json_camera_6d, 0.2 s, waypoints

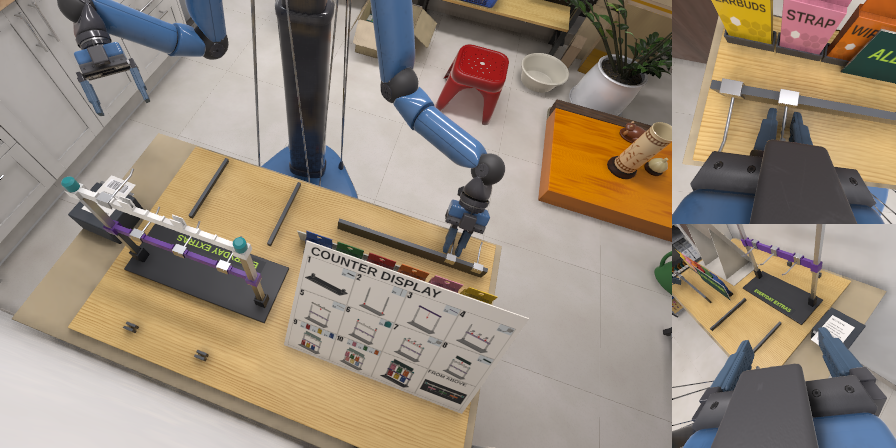R -496 -281 865, 35 92 16, -89 38 -26, 94. L 305 65 977, -24 87 43, -94 -32 12, 22. Base. Camera 1763, 5 -48 -88
{"right": {"position": [-0.496, -0.281, 0.865], "rotation": [0.303, 0.048, -0.952, -0.886, 0.383, -0.262], "gripper": 0.094}, "left": {"position": [0.305, 0.065, 0.977], "rotation": [-0.243, 0.380, -0.893, -0.940, -0.319, 0.121], "gripper": 0.022}, "base": [0.000, 0.000, 0.000]}

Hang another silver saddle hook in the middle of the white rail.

{"right": {"position": [-0.496, -0.281, 0.865], "rotation": [0.303, 0.048, -0.952, -0.886, 0.383, -0.262], "gripper": 0.094}, "left": {"position": [0.305, 0.065, 0.977], "rotation": [-0.243, 0.380, -0.893, -0.940, -0.319, 0.121], "gripper": 0.002}, "base": [0.000, 0.000, 0.000]}
